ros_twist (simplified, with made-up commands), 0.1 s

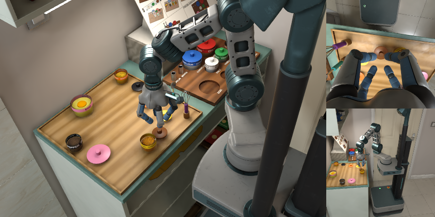R 391 37 914, 0 0 -100, 66 76 0, 36, tips 0 -27 157, 27 0 157, 0 27 157, -28 0 158. Base. Camera -188 668 1838, 46 -53 -72, -80 -60 -7

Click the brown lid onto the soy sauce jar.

twist: {linear: {x: -0.002, y: 0.003, z: -0.012}, angular: {x: 0.00, y: 0.00, z: 0.00}}
gripper: {position: 0.036}
thumb: {thumb_x: 0.000, thumb_y: 0.000, thumb_z: 0.000}
index: {index_x: 0.000, index_y: 0.000, index_z: 0.000}
middle: {middle_x: 0.000, middle_y: 0.000, middle_z: 0.000}
ring: {ring_x: 0.000, ring_y: 0.000, ring_z: 0.000}
cmd_vel: {linear: {x: 0.000, y: 0.000}, angular: {z: 0.00}}
